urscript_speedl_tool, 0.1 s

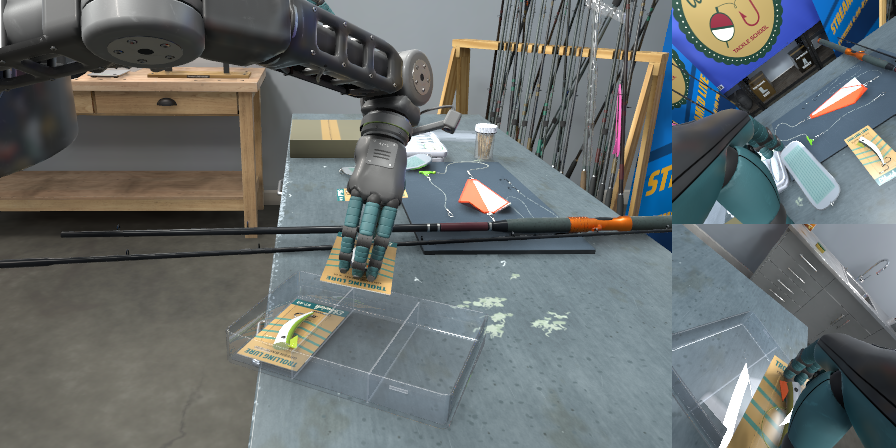R 49 299 664, -16 99 1, -14 -1 -99, 96, tips 15 -16 122, 21 101 125, 4 101 125, -12 101 122. L -64 97 1339, 0 100 0, -100 0 -4, 96, tips 15 12 123, 21 -106 124, 4 -106 125, -13 -107 122. Base. Camera 410, 1 37 93, 100 -1 0

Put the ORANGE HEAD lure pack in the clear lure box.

speedl(in_tool([0.038, 0.137, 0.037, 0.10, -0.07, 0.63]), a=5) # right
rq_move(24) # right
set_thumb([0.000, 0.000, 0.000]) # right
set_index([0.000, 0.000, 0.000]) # right
set_middle([0.000, 0.000, 0.000]) # right
set_ring([0.000, 0.000, 0.000]) # right
speedl(in_tool([0.000, 0.000, 0.000, 0.00, 0.00, 0.00]), a=5) # left
rq_move(0) # left
set_thumb([0.000, 0.000, 0.000]) # left
set_index([0.000, 0.000, 0.000]) # left
set_middle([0.000, 0.000, 0.000]) # left
set_ring([0.000, 0.000, 0.000]) # left
set_base([0.000, 0.000, 0.00])
